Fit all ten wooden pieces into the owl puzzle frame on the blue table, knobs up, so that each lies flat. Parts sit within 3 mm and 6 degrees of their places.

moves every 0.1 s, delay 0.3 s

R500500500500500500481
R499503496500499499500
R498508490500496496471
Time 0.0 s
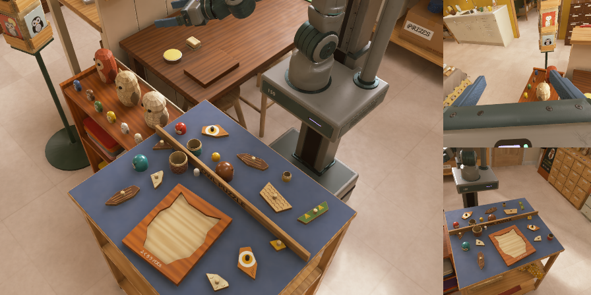C552 R455678516409534525530511595110e578620539

R497517480499492492500
R498527469499488488481
R500534461500484484500
R503537458500482482481
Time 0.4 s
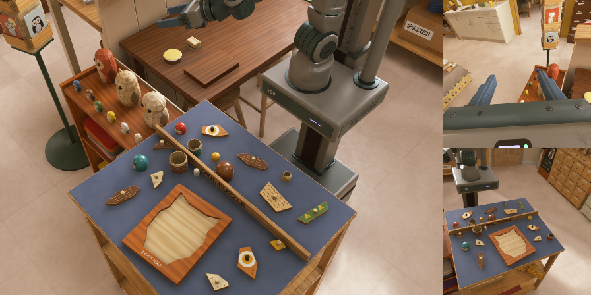C552 R454682512410539520525510596072e576620538

R507537460501481481500
R512537462503481480500
R515534466504481481500
R517531471505482483500
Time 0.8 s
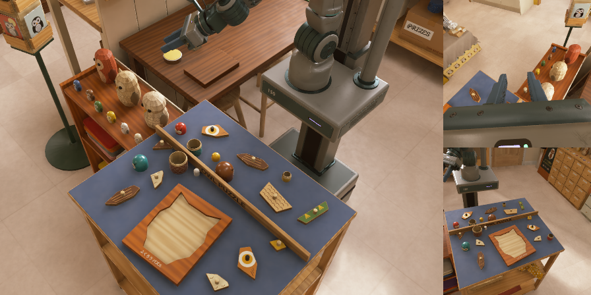C552 R455697495421561499503505600034e570620534

R515524478505485486500
R511516486503489490500
R507509493502494494500
R504503498
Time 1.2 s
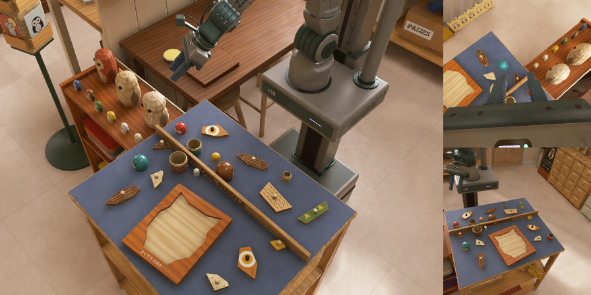C552 R462710483440579487479500598034e563621529

R501501499500499499500
hold
R500500501
hold
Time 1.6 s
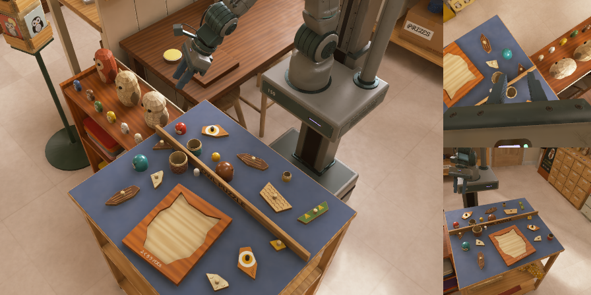C552 R463712481445582485474500596034e562621528

hold
hold
hold
hold
hold
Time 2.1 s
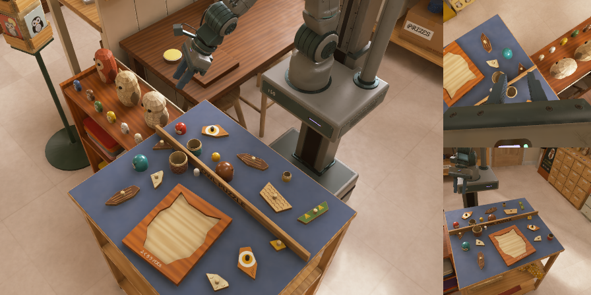C552 R464712481445582485473500596034e562621529

Re502500496
hold
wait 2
R497508501499499504500e500501494
R494517500498497508500
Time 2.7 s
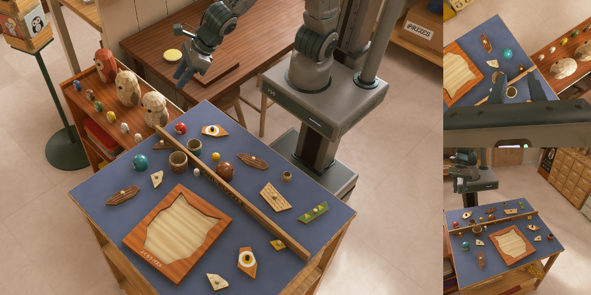C552 R464712481445582485473500596034e563621528

R490529499497494512500
R487538501496492513500
R486544499496490511500e478514448
R485546498497489507500e466520450
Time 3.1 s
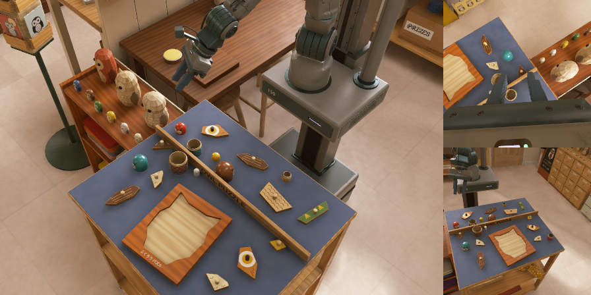C552 R462717481439577481470500596034e561622522

R483548500500490500500e455523462
R484549499503490493500e452524477
R486545499505491489500
R488539499507492486500
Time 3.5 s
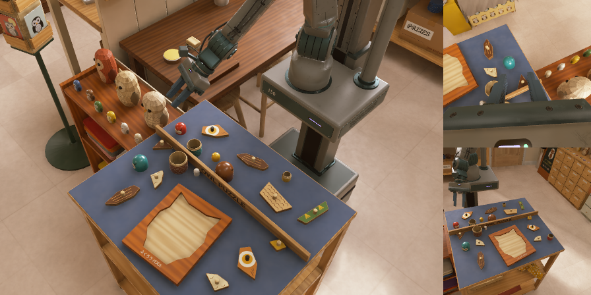C552 R456736481434568469457500590034e548630502

R490530499508494486500
R491525499508495488500e474514501
R492524499508495489500e481519483
R493527498509494488500
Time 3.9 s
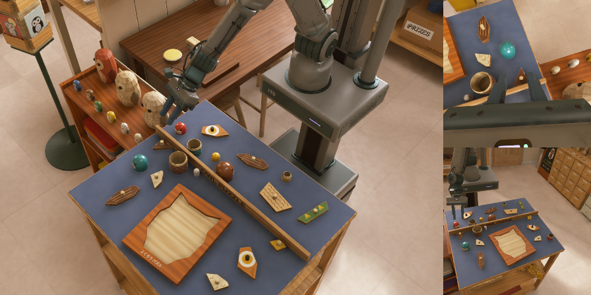C552 R450754480451581468446501584034e530637503

R494525500509496489500
R496520501506498492500
R499512500503499496500
R500505501
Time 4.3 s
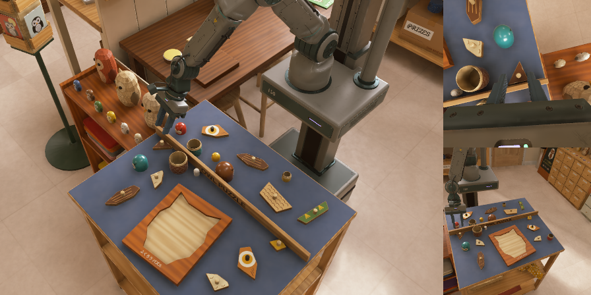C552 R446765479468591475440500580034e523647493

R500501500
hold
hold
R499505499500499500500
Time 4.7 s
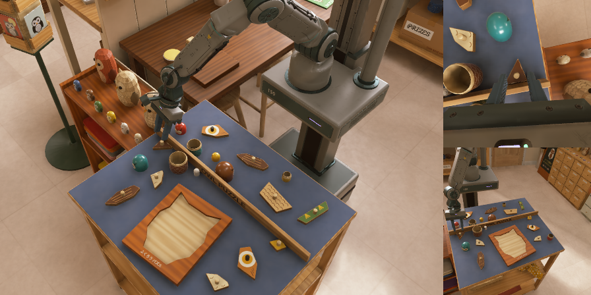C552 R446770480473594479439500579034e521650490

R499511498500497500500
R498517497500496500500
R498519497500497500500
R499516497500498500500
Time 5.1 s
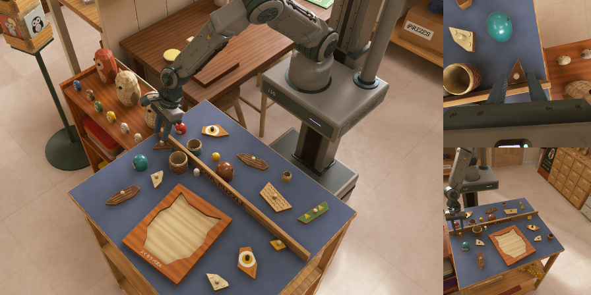C552 R445772479473594479437500578034e520651490

R499511499
hold
hold
R501500500
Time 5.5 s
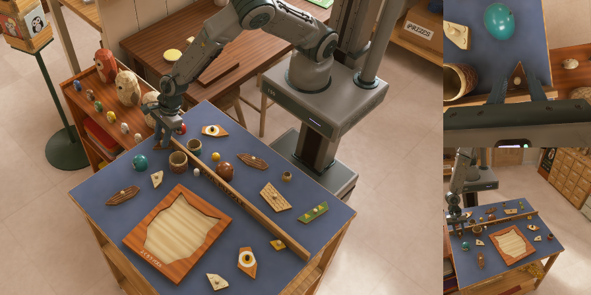C552 R445779478474594478435500576034e515655490

R501500500500500500466
hold
hold
hold
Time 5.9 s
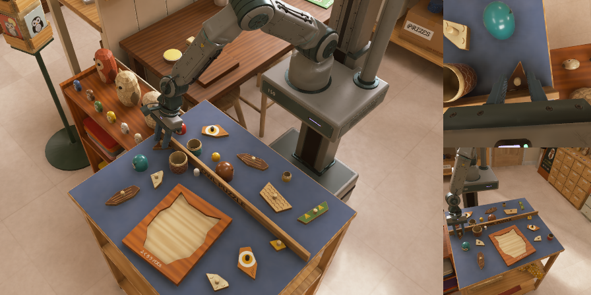C552 R445779478474594478435500576020e515655490

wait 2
R499492500
R498484499
R498475498
R498470497500499500500
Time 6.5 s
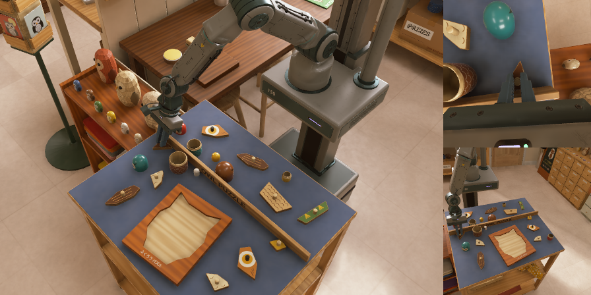C552 R445778478474594478435500576011e516654490

R500471495500497500500
R503475492500493500500
R508482484500484500500
R512487475500475500500
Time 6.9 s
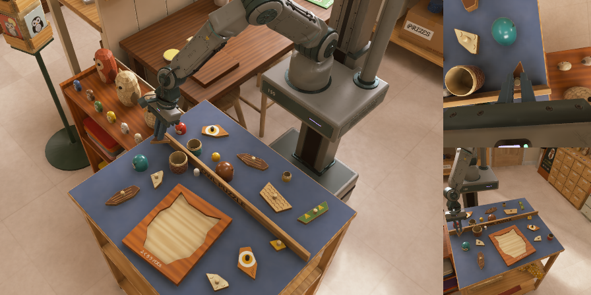C552 R444766477475594477433500574011e522649490

R514492470499471500500
R514495470499470500500
R514497471500470500500
R515498471500471500500
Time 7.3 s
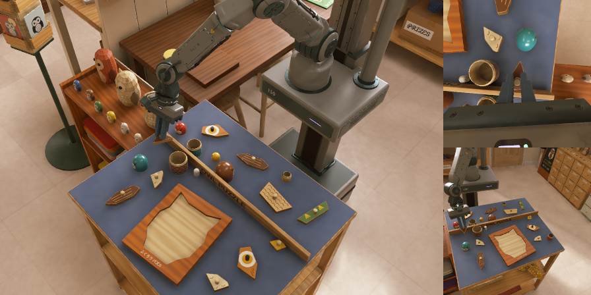C552 R449760467483594470413500550011e524646492

R515498471500471500500
R514498472500470500500
R515499472500470500500
R515500471499471499500
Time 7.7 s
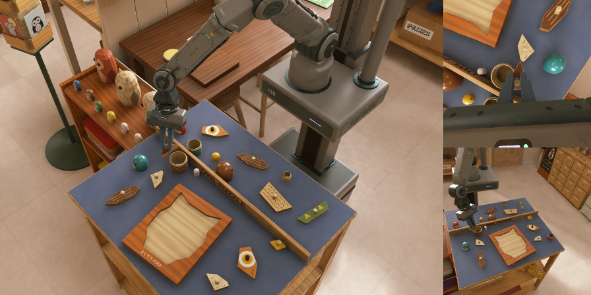C552 R455759455497594466400499508011e523648491

R515500472499471499500
R514501473500471500500
R515501473500470500500
R515501473500470500500
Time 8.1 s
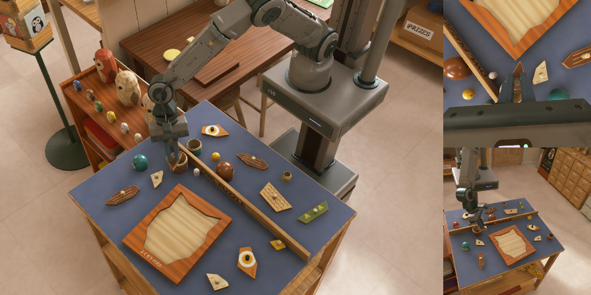C552 R461759443512594468406500465011e520652488

R514501473500471500500
R514502473499471500500
R513503474499471500500e500521479
R513504474500471500500e505524474
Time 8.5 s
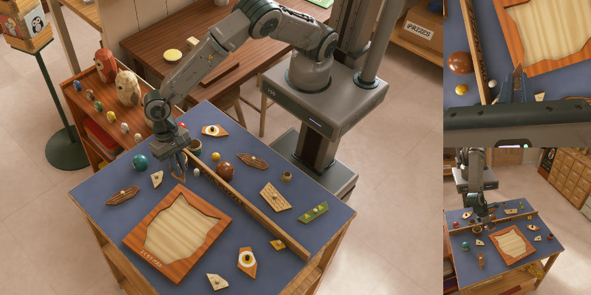C552 R467759432524594476430500428011e519658482

R514506473500471500500e506527473
R513509474500471500500e503528478
R511516478500474500500e503531477
R509522481499479500500e503531479
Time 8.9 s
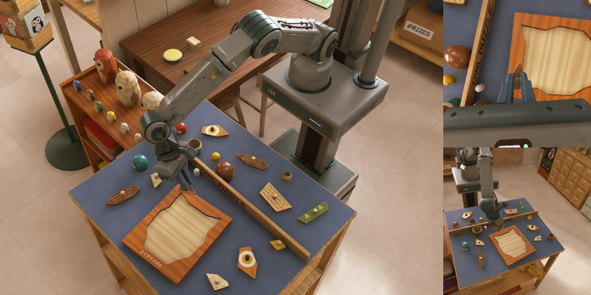C552 R473761420532594489467500406011e520668472

R506523489499488500500e501523487
R502517496e498513495
R499508500e498505499
Re499501500
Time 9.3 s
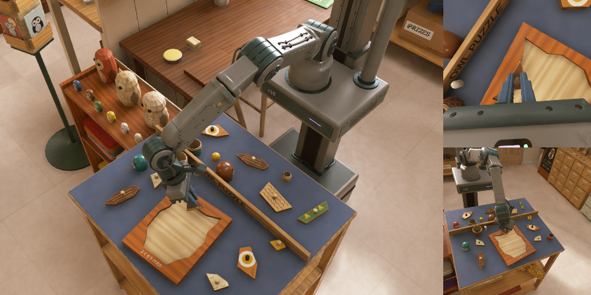C552 R477769412534594499497500400011e520680464

hold
hold
R501503499
R501506497
R501508497
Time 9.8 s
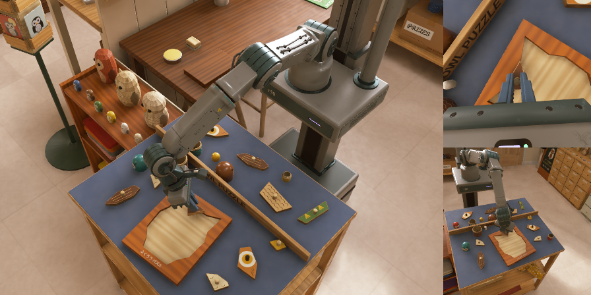C552 R477771412534594498497499400011e520682464

R500509499
R500508501
R501507501
R501504501
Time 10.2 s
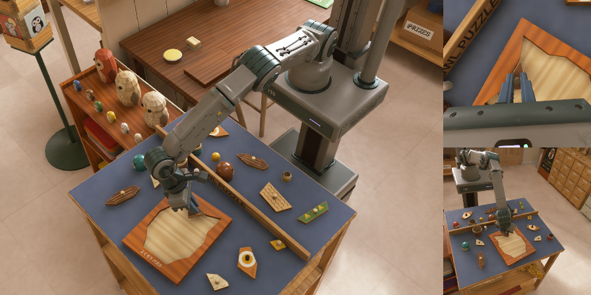C552 R477775412534594498497499400011e520684463

R500503501501500500510
R500503501501500500508
hold
hold
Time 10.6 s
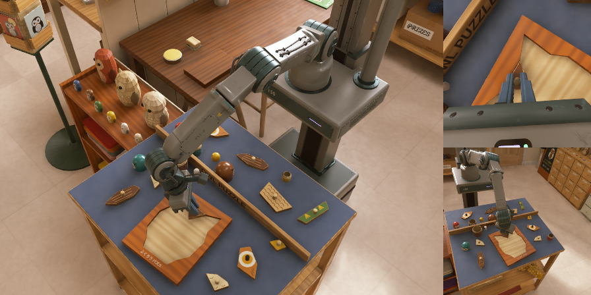C552 R477776412534594499497500400019e519685463

hold
hold
R500491500
R502482500
R510476501500503499500
